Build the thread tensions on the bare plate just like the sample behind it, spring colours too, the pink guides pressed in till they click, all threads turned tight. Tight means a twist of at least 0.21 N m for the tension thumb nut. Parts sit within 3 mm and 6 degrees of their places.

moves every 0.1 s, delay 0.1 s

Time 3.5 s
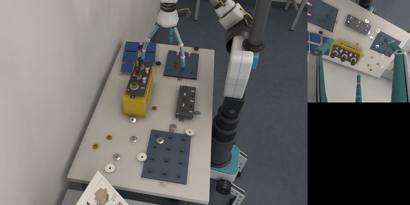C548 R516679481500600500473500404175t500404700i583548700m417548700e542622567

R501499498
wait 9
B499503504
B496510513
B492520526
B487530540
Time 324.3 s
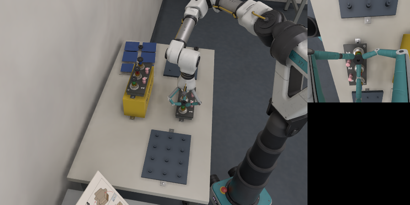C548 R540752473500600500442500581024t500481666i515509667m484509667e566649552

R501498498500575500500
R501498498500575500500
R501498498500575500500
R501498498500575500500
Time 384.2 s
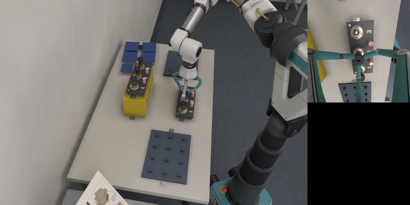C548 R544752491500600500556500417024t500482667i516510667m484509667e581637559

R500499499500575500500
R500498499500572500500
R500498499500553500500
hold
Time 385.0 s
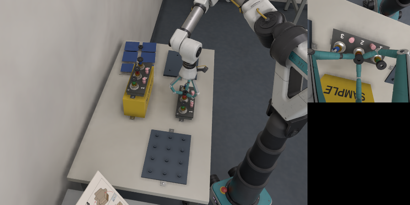C548 R544753491500600500462500407024t500482667i516509667m485509667e581637559

R500498499500499500500t500504498i494497497m506497497
R500498499500497500500t500501500i499500500m501500500
R500498499500496500500t500499500i501500500m499500500
R501499499500492500500t500499500i501501500m498501500
R501499499500474500500t500498499i501501499
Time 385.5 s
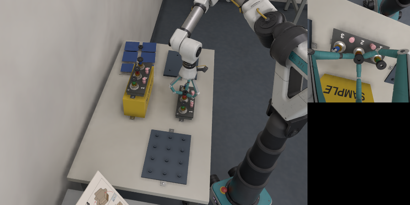C548 R543752491500600500464500407027t500480667i518510667m484510667e581637559

R501499499501452500500t500498500i502501500m498501500
R501499499501436500500t500497499i502501500m498501500e501501501
R502499499501428500500t500498500m497501500
R502499499500426500500m498501500
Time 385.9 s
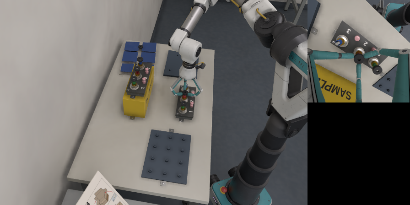C548 R543752491500600500513500401032t500477667i520511667m481511667e581637559

R502499499500425500500
R502499499500424500500i501500500
R501499499500424500500
R501498499500424500500
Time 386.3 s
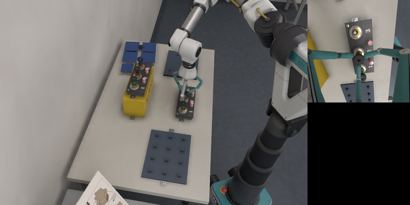C548 R543752491500600500581500442034t500477667i520511667m480511667e581637559

R501498499500425500500
R502499499500425500500
R501499499500425501500e503500501
R502499499500424501500
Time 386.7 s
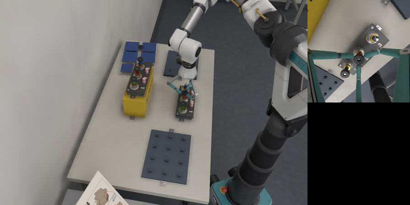C548 R543752491500600500598500520034t500477667i521511667m480511667e581637559

R501499499500424501500
R502499499500424500500
R501499499500425500500
R501499499500425500500
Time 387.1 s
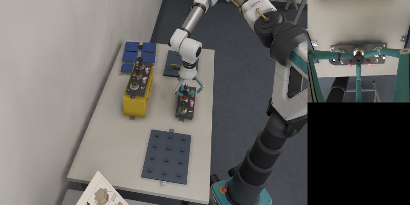C548 R543752491500600500542500591034t500477667i521511667m480511667e581637559

R501498499500425500500
R502499499500425500500
R501499499500424500500
R501499499500424500500
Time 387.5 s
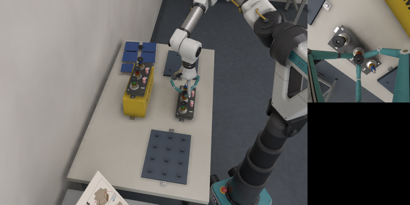C548 R543752491500600500472500596034t500477667i521511667m480511667e580636559

R501499499500424500500e502499501
R501499499500425500500
R502499499500425500500
R502499499500425500500
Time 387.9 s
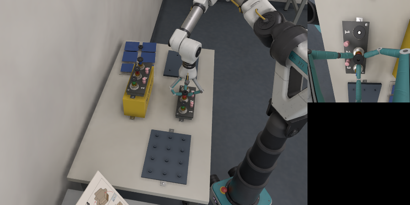C548 R543752491500600500410500544034t500477667i521511667m480511667e580636558

R502499499500425500500
R501498499500424500500
R501499499500428500500
R501499499500447500500
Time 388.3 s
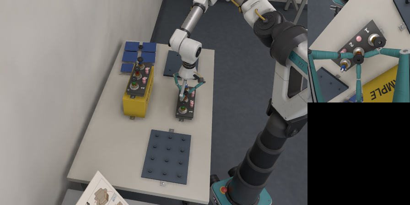C548 R543752491500600500411500455034t500477667i521511667m480511667e580636558

hold
R501499499500488500500
hold
hold
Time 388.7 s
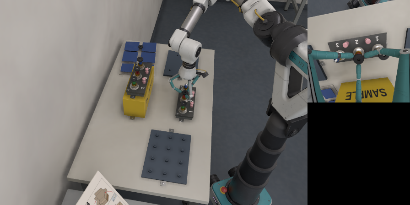C548 R543752491500600500425500433034t500477667i521511667m480511667e580636558

hold
hold
R502498499500501500500t500504500i496498500m504498500
R502498499500502500500
R502499499500503500500t500504500i496498500m504498500
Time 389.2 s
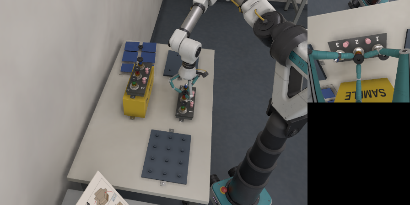C548 R543752491500600500425500434028t500480667i518510667m482510667e580636558

R501499499500504501500t500499500i496498500m504498500
R501499499500504501500i496498500m499500500
R501499499500508500500t500503498i497498498m504498498
R501499499500526500500t500508497i493496496m508496496e503502501
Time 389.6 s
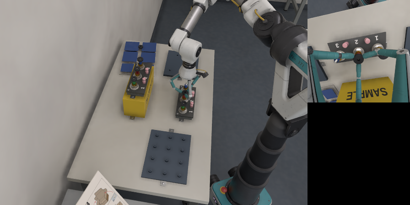C548 R543752491500600500421500439026t500480666i516508667m484510667e580636558

R501499499500547500500t500508497m509495496
R501499499500564500500i492497496m507495496
R501499499500572500500
R501499499500574500500i491496496m507495496
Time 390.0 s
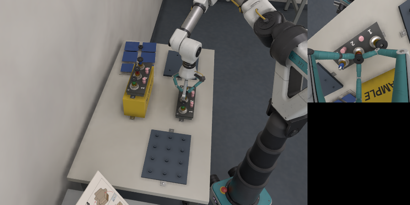C548 R543752491500600500400500501024t500481666i516508667m484509667e580636559

R501499499500575500500t500507496i490496495m509495495
R501499499500575500500t500508496i489495495m510494495
R501499498500575500500t500509496i489495494m511494494
R501499498500575500500
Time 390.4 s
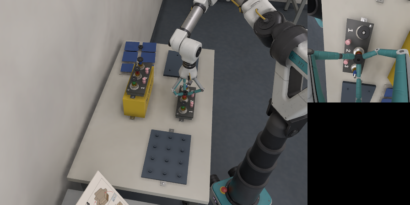C548 R543753491500600500425500566024t500481666i516509667m484509667e580636559

R501499498500575500500
R501499499500575500500
R501499499500576500500e503502501
R500499499500576500500
